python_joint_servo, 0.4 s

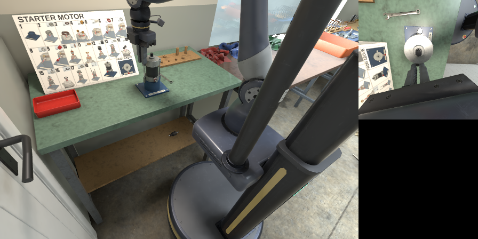R joints -34 30 80 0 70 103, 443 256 1003, 0 0 -100, -93 -36 0, 10. Torso joints 481. Base. Camera -227 519 1353, 59 -43 -69, -51 -85 9
arm.servo_j([-0.586, 0.517, 1.395, 0.004, 1.230, 1.791])
arm.gripper.move(0.010)
torso.move(0.481)
base.move(0.000, 0.000, 0.000)

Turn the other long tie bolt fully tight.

arm.servo_j([-0.585, 0.523, 1.390, 0.004, 1.230, 2.149])
arm.gripper.move(0.006)
